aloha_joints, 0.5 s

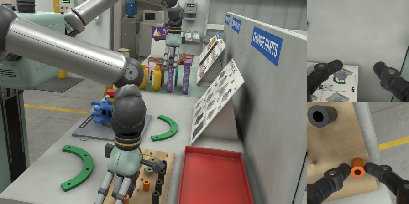R joints 117 51 -135 81 -69 20 -140, 567 -455 33, -1 0 -100, -23 -97 0, 17, tips 0 -19 145, 23 102 129, 0 16 146, -23 102 129. L joints 136 33 -139 83 -75 40 39, 589 325 215, 0 -1 -100, 0 100 -1, 41, tips 0 30 145, 23 -102 129, 0 -28 146, -23 -100 131. Torso joints 674. Base. Camera 704 -1021 495, -13 93 -34, 98 16 6
[2.381, 0.569, -2.426, 1.446, -1.313, 0.699, 0.680, 0.32, 0.000, 0.030, 0.145, 0.023, -0.102, 0.129, 0.000, -0.028, 0.146, -0.023, -0.100, 0.131, 2.042, 0.890, -2.365, 1.410, -1.207, 0.355, -2.440, 0.13, 0.000, -0.019, 0.145, 0.023, 0.102, 0.129, 0.000, 0.016, 0.146, -0.023, 0.102, 0.129, 0.674, 0.000, 0.000, 0.000]

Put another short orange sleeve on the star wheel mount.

[2.381, 0.570, -2.426, 1.447, -1.313, 0.698, 0.681, 0.33, 0.000, 0.030, 0.145, 0.023, -0.102, 0.130, 0.000, -0.028, 0.146, -0.023, -0.104, 0.128, 2.078, 0.889, -2.359, 1.424, -1.243, 0.367, -2.446, 0.00, 0.000, -0.015, 0.143, 0.023, 0.097, 0.134, 0.000, 0.010, 0.145, -0.023, 0.097, 0.134, 0.674, 0.000, 0.000, 0.000]
